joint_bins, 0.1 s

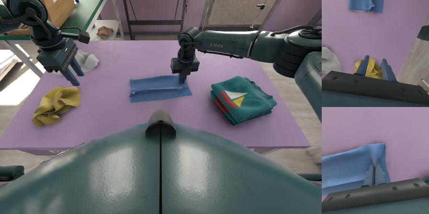R joints 83 18 -103 67 -90 74 42, 551 -101 842, 1 0 -100, 14 -99 0, 6. L joints 94 62 -91 109 -88 92 -43, 432 288 981, 0 0 -100, -100 0 0, 36. Torso joints 396. Base. Head 0 57. Camera 99 0 1310, 54 0 -84, 0 -100 0

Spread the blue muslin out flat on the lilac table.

128 128 128 128 128 128 128 106 128 128 128 128 128 128 128 83 128 128 128 128 128 128
